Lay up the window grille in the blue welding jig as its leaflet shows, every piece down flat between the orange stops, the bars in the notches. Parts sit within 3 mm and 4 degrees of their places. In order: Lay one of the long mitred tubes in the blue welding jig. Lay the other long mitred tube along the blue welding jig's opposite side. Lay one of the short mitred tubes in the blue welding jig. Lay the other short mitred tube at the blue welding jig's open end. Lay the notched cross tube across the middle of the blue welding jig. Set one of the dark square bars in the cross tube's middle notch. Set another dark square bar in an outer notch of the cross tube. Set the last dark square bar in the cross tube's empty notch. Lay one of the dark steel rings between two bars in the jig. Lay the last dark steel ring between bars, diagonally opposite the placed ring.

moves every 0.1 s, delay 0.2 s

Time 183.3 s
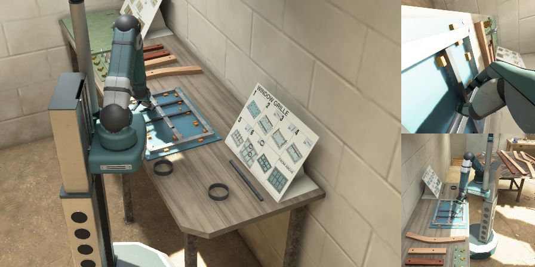C537 R445852773547585525452500588012t515528624i516566626m507545568e435720711

R506478495500502500500m499500502
R513475490500504501500
R526480481499508501500m500500501
R538488474499512502500
R545495470499514502500
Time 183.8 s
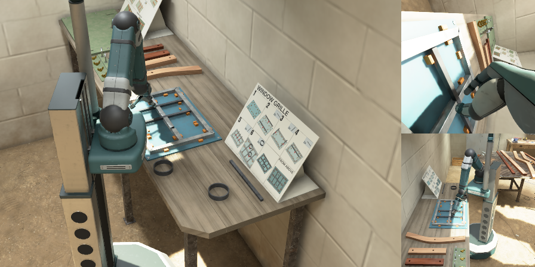C537 R448843771547585524455500589012t515528624i515566625m506544574e435714704

R546498468499515502500
R546498466500516502500
R546499466500516502500
R547499465499516502500
R546499464499517502500
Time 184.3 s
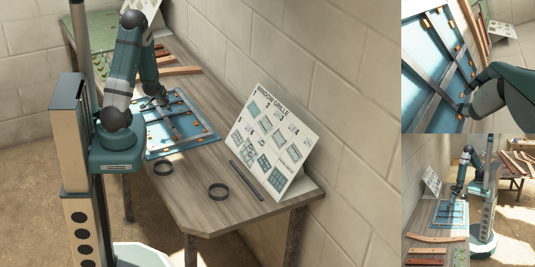C537 R469840755548587512478499598012t515528624i515566625m506544574e444709695

R545498462500517502500
R544499461500517502500
R543499460500517502500
R542498459500518502500
R541498458500518502500
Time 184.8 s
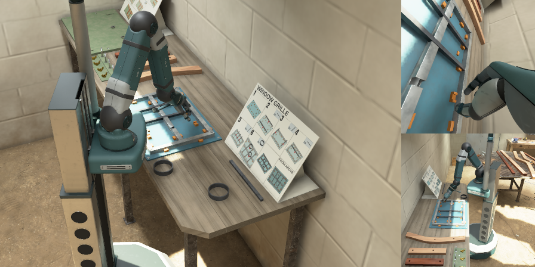C537 R491839736545589497508499600012t515528624i515566625m506544574e454707687

R539499456500518502500
R538499455501518502500
R537499454501518502500
R536498452500518502500
R535498451500518502500
